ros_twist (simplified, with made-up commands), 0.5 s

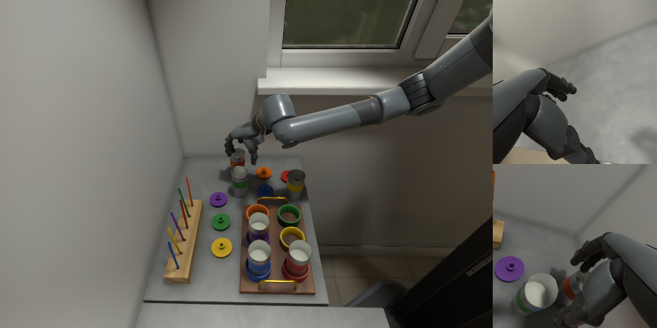R 378 -617 151, 1 -1 -100, 45 -89 1, 70, tips 17 3 124, 27 90 125, 6 90 125, -13 40 66. L 429 85 303, 0 0 -100, -100 0 0, 96, tips 17 13 122, 29 -106 123, 6 -107 125, -18 -107 121. Base. Camera 661 -81 686, -35 -64 -69, -87 49 -1

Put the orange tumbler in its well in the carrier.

right_twist: {linear: {x: -0.027, y: -0.118, z: -0.030}, angular: {x: 0.00, y: 0.00, z: -0.04}}
right_gripper: {position: 0.070}
right_thumb: {thumb_x: 0.000, thumb_y: 0.000, thumb_z: 0.000}
right_index: {index_x: 0.000, index_y: 0.000, index_z: 0.000}
right_middle: {middle_x: 0.000, middle_y: 0.000, middle_z: 0.000}
right_ring: {ring_x: 0.000, ring_y: 0.000, ring_z: 0.000}
left_twist: {linear: {x: 0.000, y: 0.000, z: 0.000}, angular: {x: 0.00, y: 0.00, z: 0.00}}
left_gripper: {position: 0.096}
left_thumb: {thumb_x: 0.000, thumb_y: 0.000, thumb_z: 0.000}
left_index: {index_x: 0.000, index_y: 0.000, index_z: 0.000}
left_middle: {middle_x: 0.000, middle_y: 0.000, middle_z: 0.000}
left_ring: {ring_x: 0.000, ring_y: 0.000, ring_z: 0.000}
cmd_vel: {linear: {x: 0.000, y: 0.000}, angular: {z: 0.000}}
